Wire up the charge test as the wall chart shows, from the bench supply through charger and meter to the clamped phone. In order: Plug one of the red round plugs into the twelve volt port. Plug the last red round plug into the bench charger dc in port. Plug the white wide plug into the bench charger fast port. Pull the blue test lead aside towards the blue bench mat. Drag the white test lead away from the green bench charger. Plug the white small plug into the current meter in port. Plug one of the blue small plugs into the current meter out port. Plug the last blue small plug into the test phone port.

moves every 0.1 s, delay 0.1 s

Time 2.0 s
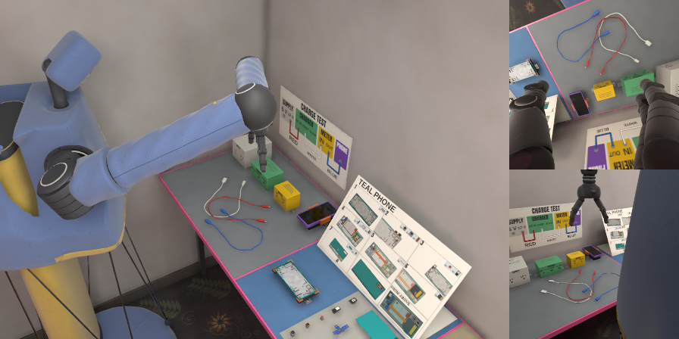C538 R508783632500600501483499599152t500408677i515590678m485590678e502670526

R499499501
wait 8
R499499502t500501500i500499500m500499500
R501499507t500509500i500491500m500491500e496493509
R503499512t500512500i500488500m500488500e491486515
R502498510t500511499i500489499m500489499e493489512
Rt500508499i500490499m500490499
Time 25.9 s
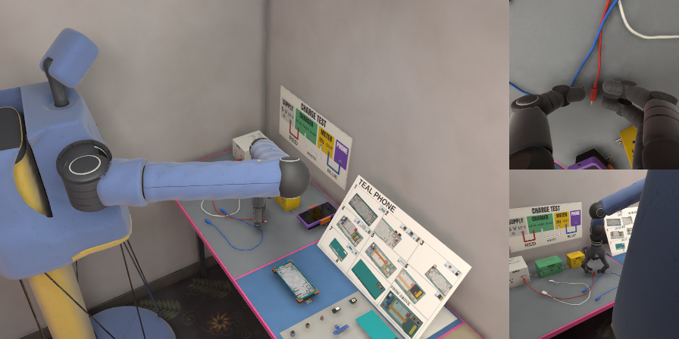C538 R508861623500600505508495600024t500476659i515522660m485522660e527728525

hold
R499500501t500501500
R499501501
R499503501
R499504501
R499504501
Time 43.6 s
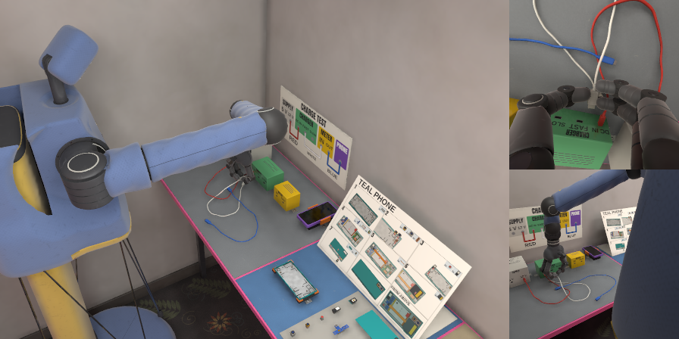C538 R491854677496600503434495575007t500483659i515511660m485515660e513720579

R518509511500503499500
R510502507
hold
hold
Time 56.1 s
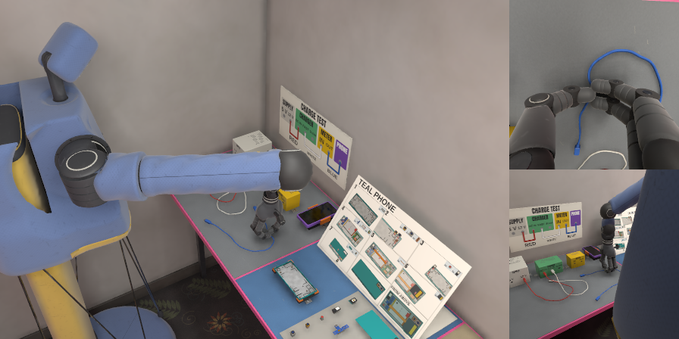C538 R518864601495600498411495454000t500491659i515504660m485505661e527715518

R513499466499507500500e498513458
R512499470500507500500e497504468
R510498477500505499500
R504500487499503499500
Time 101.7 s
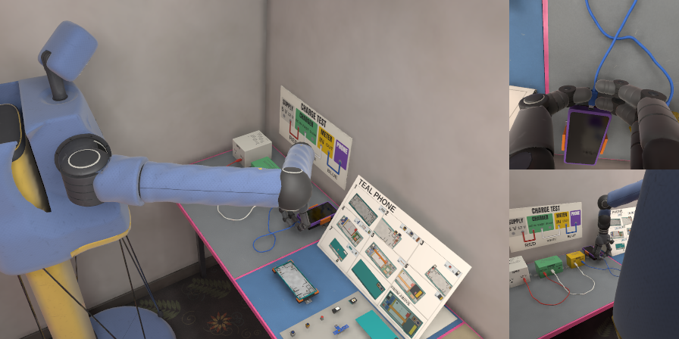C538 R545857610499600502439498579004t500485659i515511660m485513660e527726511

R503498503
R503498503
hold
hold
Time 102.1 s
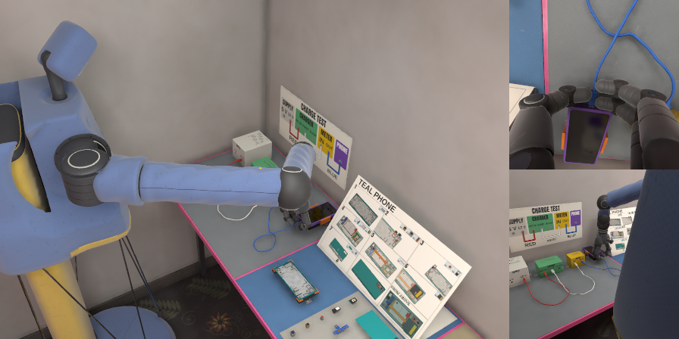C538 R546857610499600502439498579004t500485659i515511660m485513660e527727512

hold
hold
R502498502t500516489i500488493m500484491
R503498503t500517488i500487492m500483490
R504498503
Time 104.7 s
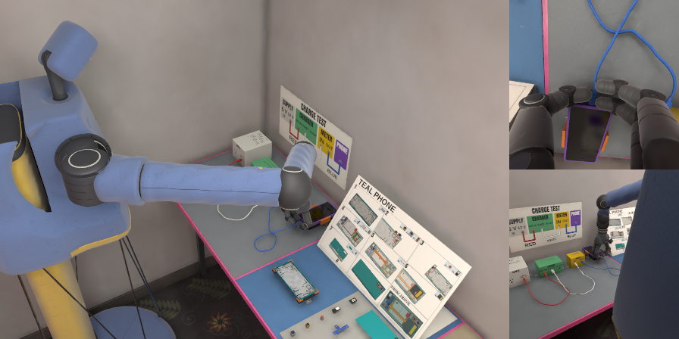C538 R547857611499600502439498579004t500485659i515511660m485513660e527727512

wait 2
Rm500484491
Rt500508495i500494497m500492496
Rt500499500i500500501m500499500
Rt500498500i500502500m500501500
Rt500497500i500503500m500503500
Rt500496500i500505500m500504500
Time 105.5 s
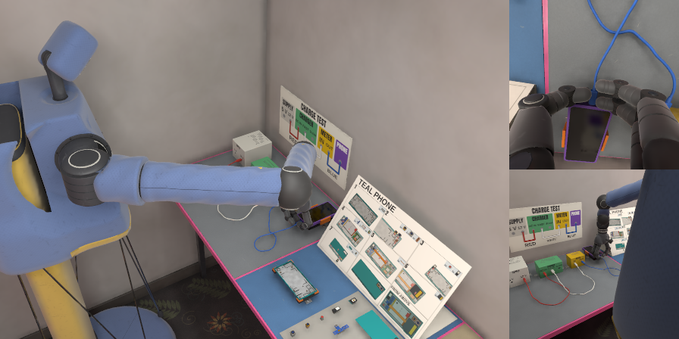C538 R547857611499600502439498579006t500484659i515511660m485514661e527727512

R499499501t500494500i500508500m500507499
R499499501t500496500m500505499
hold
hold
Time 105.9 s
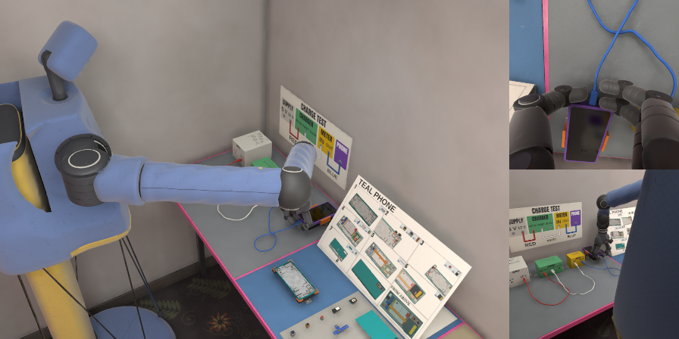C538 R547857611499600502439498579018t500478659i515518660m485520660e527727512

hold
R496491499
R492479496
R485467492500501500500
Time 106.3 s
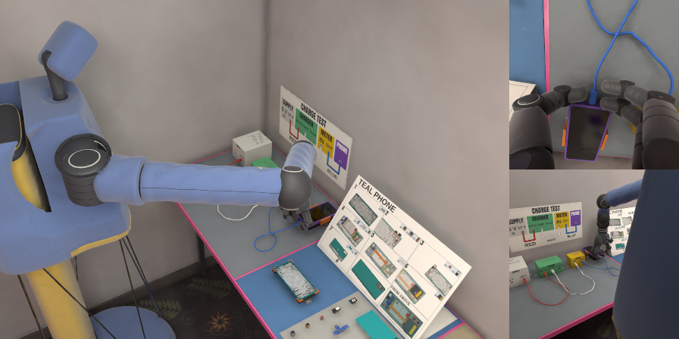C538 R546855610499600503439498579020t500478659i515520660m485521660e527726512

R476462487499503500500
R471460484499504500500t500492500i500509500m500508500
R468461482498505500500t500485501i500515501m500515501e497467484
R468464483498505501500e496461488
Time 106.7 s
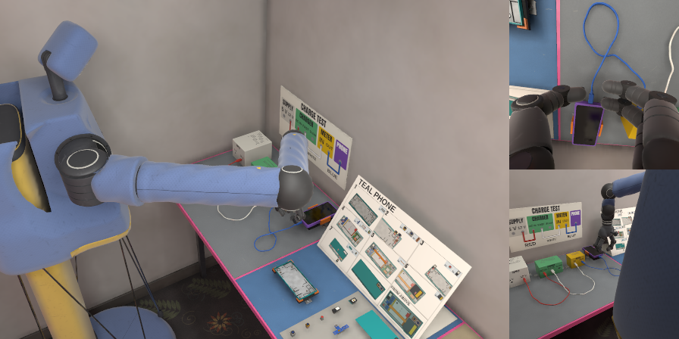C538 R536840604500600502443498582028t500474659i515524660m485525660e526719503

R470467485498504501500i500508501m500508501e496471487
R475474486498504501500e496478489
R481478489499504501500e496473494
R487486494499502501500e496479499
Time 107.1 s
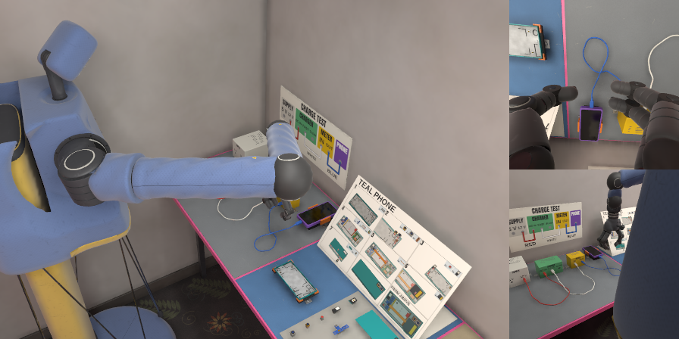C538 R525827598501600501448500585050t500463660i515535661m485535661e524704497

R494492498e498490500
hold
hold
hold
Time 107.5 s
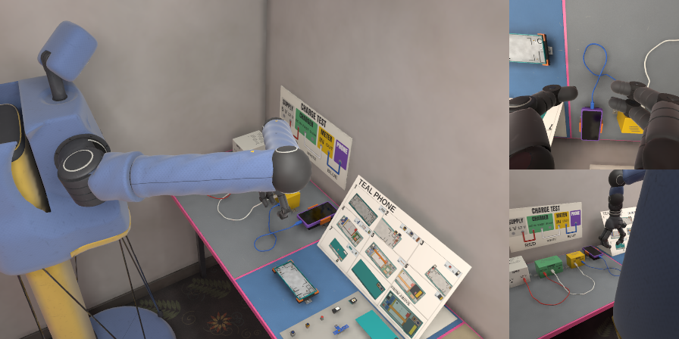C538 R523825597500600500449500586050t500463660i515535661m485535661e523698497

hold
hold
hold
hold
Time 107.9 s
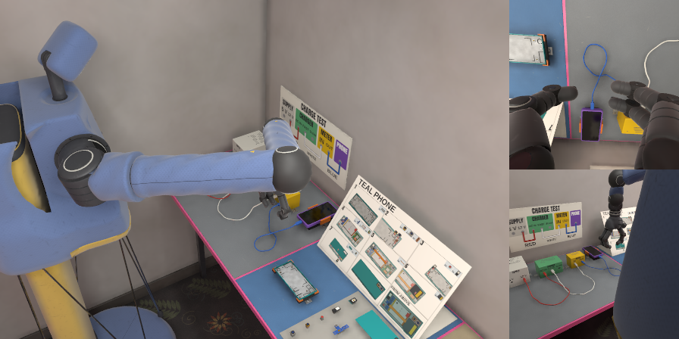C538 R523825597500600500449500586050t500463660i515535661m485535661e523698497

hold
hold
hold
hold
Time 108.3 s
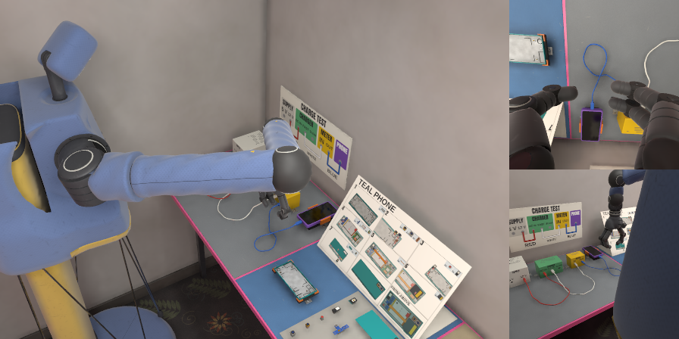C538 R523825597500600500449500586050t500463660i515535661m485535661e523698497

done
